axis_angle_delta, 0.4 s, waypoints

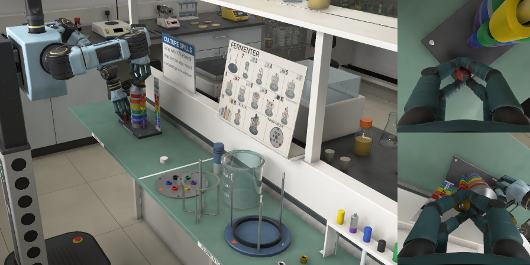R 479 15 248, 0 0 -100, -44 90 0, 0, tips 20 -1 128, 19 7 132, -19 11 133, -19 4 127. L 451 159 40, 18 -28 -94, -63 -77 11, 0, tips 20 1 129, 19 -7 131, -19 -1 129, -19 8 131. Base. Camera -371 -1920 925, 47 79 -41, 86 -51 0

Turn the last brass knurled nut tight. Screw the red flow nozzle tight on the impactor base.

right position: 0.1 -0.3 -0.1; rotation: 0.00 0.00 -1.00 21.1; thumb: -0.2 2.3 -1.6; index: 0.0 -4.1 -3.6; middle: 0.0 -4.6 -3.7; ring: 0.0 3.0 -2.8
left position: 0.0 0.1 0.0; rotation: -0.29 -0.78 0.55 0.4; thumb: -0.2 -2.5 -1.9; index: 0.0 4.2 -3.6; middle: 0.0 3.4 -3.0; ring: 0.0 -4.0 -3.2
base: 0.0 0.0 0.0
